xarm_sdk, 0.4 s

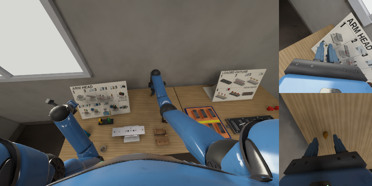R 656 -170 75, 0 0 -100, -100 7 0, 50. L 453 434 228, 61 36 -71, 68 -69 24, 15. Base. Camera 105 -5 795, 60 -4 -80, -7 -100 0
right.set_servo_cartesian([655.7, -170.5, 74.9, 179.9, -0.2, -93.9])
right.set_gripper_position(454)
left.set_servo_cartesian([452.6, 433.5, 228.5, 161.6, -41.6, 57.0])
left.set_gripper_position(140)
base.move(0.0, 0.0, 0.0)

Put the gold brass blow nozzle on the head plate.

right.set_servo_cartesian([656.0, -169.1, 68.5, 180.2, -0.2, -94.1])
left.set_servo_cartesian([452.2, 433.5, 228.5, 161.6, -41.7, 57.0])
base.move(0.1, 0.0, 0.0)
